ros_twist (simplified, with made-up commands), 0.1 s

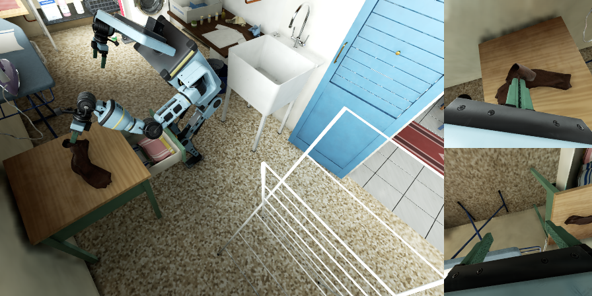R 406 -316 961, 41 0 -91, 0 100 0, 110. L 724 192 949, 59 1 -80, -39 -87 -29, 2. Base. Camera 645 1052 1806, -43 -40 -81, -77 62 10

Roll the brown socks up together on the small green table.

right_twist: {linear: {x: 0.000, y: 0.000, z: 0.000}, angular: {x: 0.00, y: 0.00, z: 0.00}}
right_gripper: {position: 0.110}
left_twist: {linear: {x: -0.005, y: -0.020, z: -0.014}, angular: {x: -0.35, y: 0.02, z: 0.39}}
left_gripper: {position: 0.003}
cmd_vel: {linear: {x: 0.000, y: 0.000}, angular: {z: 0.00}}
